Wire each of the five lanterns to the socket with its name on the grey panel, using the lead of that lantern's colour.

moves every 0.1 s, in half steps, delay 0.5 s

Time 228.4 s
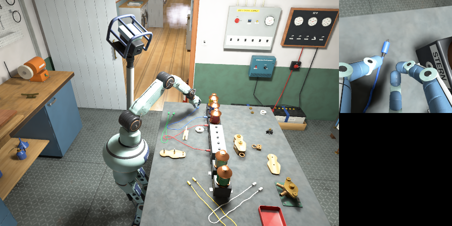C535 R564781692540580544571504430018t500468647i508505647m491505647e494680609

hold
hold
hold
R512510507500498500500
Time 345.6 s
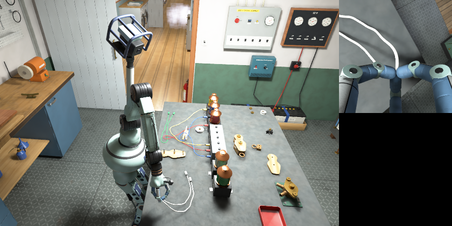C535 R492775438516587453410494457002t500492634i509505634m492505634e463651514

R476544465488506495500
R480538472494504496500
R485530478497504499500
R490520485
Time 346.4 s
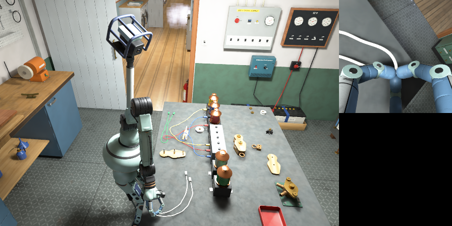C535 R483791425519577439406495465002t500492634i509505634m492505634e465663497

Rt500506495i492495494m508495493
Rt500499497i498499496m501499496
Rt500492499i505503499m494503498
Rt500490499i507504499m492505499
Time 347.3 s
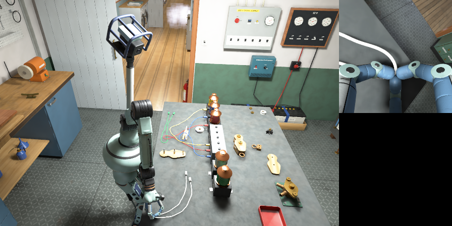C535 R483793423517577438406494467007t500488632i510506632m491505632e465666495

R500496500
R500488500
R500480500
R500472500
R500462500
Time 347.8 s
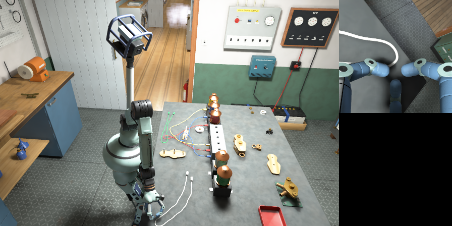C535 R483793423517577438406494467021t500481632i516509632m484509633e465666495

R500458500
R500460500
R500470500
hold
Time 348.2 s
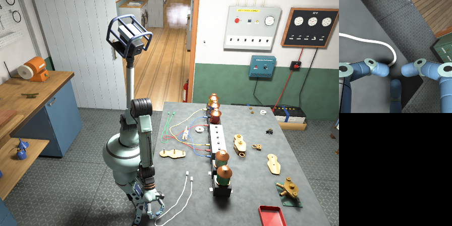C535 R483790423517577438406494467021t500481632i516509632m484509632e465664496

hold
hold
hold
Ri500500501
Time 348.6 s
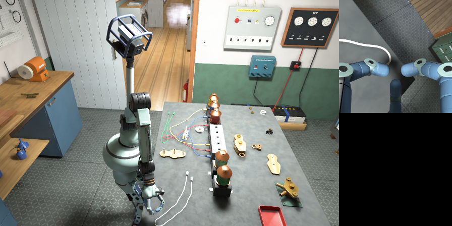C535 R483781423517577438406494467021t500481632i516509632m484509632e463659502

Rt500493506i506504506m493504506
Rt500475514i523514515m476513515
Rt500454516i539523516m460523516
Rt500447508i547527508m453527508
Rt500460500i536520500m465521500
hold
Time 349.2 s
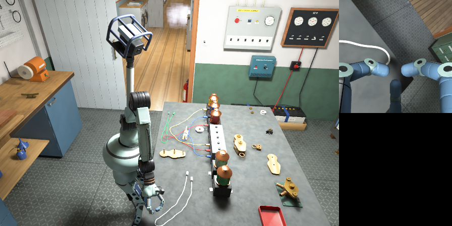C535 R483781423517577438406494467021t500481633i516509633m484509633e462658503

hold
hold
Rt500499500
Rm499500500
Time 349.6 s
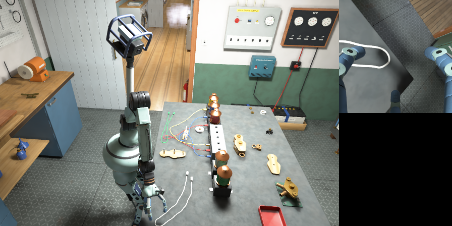C535 R483781423517577438406494467119t500431649i558534650m442534650e462658503

Rt500499499i502501498m498501498
Rt500508503i494497502m506496502
Rt500509503
Rt500509503
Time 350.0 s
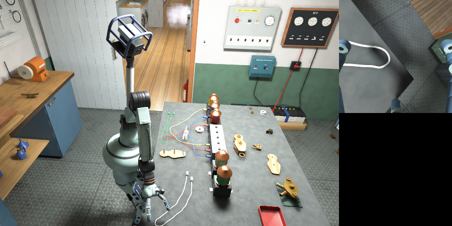C535 R483781423517577438406494467142t500418646i571541647m430541647e462658503

Rt500509503i494496502m506496502
Rt500509503i494496502m506496502
Rt500509502i494496502m506496502
Rt500509502i493497502m506496502
Rt500509502i493497502m507497502
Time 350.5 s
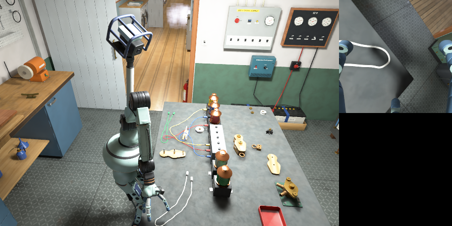C535 R483781423517577438406494467139t500423648i568539648m433539648e462658503

Rt500509501i493497501m507497501
Rt500506501i494496501m507497501
Rt500504500i494496501m506496501
Rt500504500i494496501m506496501
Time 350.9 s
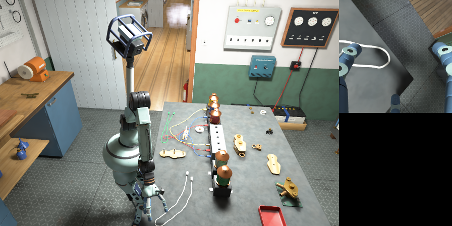C535 R483781423517577438406494467121t500434652i561535650m439535650e462658503

Rt500502500i494496501m506496501
R508498507502494499500t500502500i494496501m506496501
R518498518502486499500t500502499i494496500m506496500
R527496527500476500500t500503499i493496500m506496500
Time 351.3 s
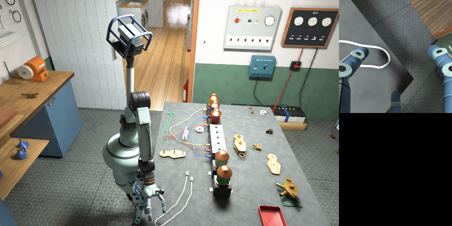C535 R483781423517577438406494467103t500444653i553531652m447531651e462658503

R532496533500466500500t500503499i493497500m507496500
R537496538500460500500t500505499i493497500m507497500
R537498538502456499500t500505500i494496500m507497500
R537498538503452501500t500505499i494496499m506496499
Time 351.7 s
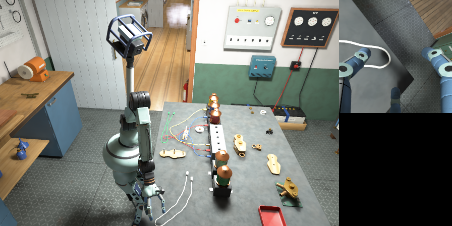C535 R483781424519577439407495465091t500447653i547527653m453527653e462658503

R536498536503450501500t500504499i494496499m506496499
R535496534500448500500t500503499i494496499m506496499
R534496532500446500500t500504499i494497499m506497499
R534498532503446501500t500504499i494497499m506497499
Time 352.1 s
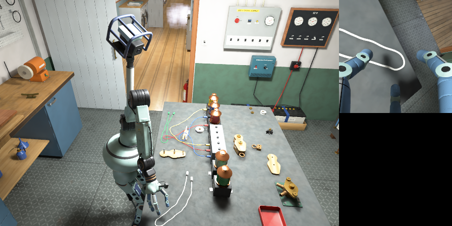C535 R490780431532577445417494444077t500451652i539523653m461522653e461656505

R534498532503446501500t500504499i494497499m506497499
R534498532501444502500t500503499i494497499m506497499
R534498532501444502500t500503499i494497499m505497499
R534498532501442502500t500503499i495497499m505497499
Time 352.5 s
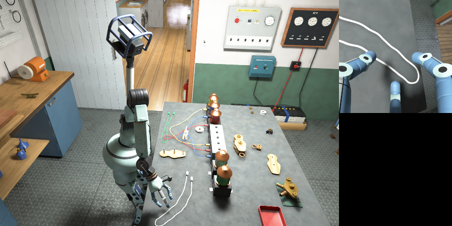C535 R499779440549578461443494418062t500457651i532518652m468518652e460655505

R534498532500442500500t500503498i495497499m505497499
R536498531500442500500t500503498i495497499m504497499
R536496531501442502500t500503498i495497499m504497499
R536498531501444502500t500503499i495497499m504497499
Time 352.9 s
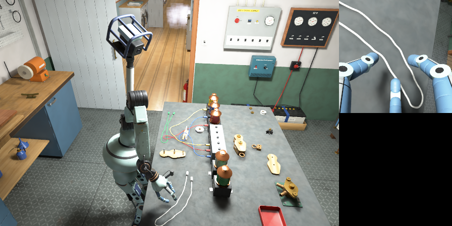C535 R506779447559579484480495402049t500461650i526515651m475515651e459657503

R537498533498444501500i495497499m504498499
R540498536498442501500i495497499m504498499
R539498534500444500500i495497499m504498499
R540502536500444500500i495497498m504498499
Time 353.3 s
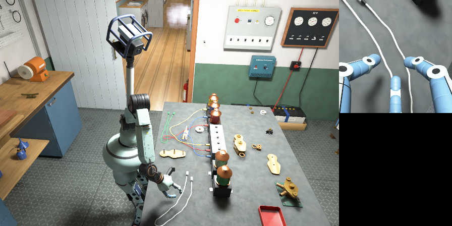C535 R514778455560579510524495403038t500465648i520512650m480512650e462661500

R544504539498444501500i496497498m504498499
R545508542498444501500m504498499
R547512546498444501500m504498499
R547516546500450500500
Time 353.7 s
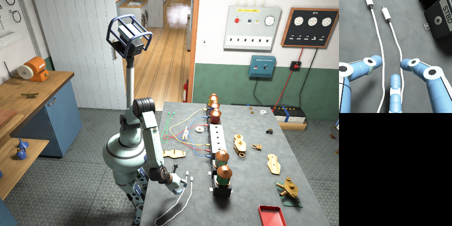C535 R521777463549580534563495422028t500468647i514508649m484509649e469665498

R545520542500456500500i499500500
R535520534499466498500
R526516525499478498500
R513508513500490500500
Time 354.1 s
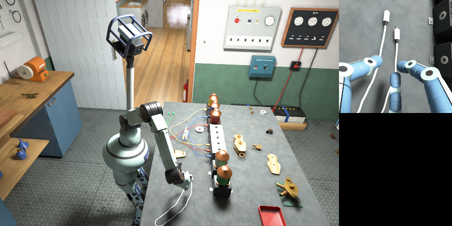C535 R530778472529581550590495456021t500468647i510505647m488507648e479672497

hold
hold
R502508513
R504520527
